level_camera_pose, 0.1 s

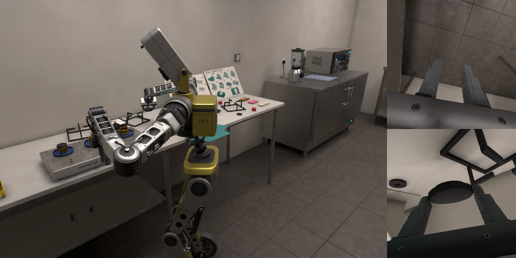R -354 593 1909, -18 72 67, -96 0 -27, 64. L -390 540 1001, 0 100 0, 68 0 -73, 30. Base. Camera 702, -1 37 93, 100 3 0
R411648727482572567404500473064 L403635500500600500568500427030 B500500500

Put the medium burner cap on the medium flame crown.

R409643716479572566405500470054
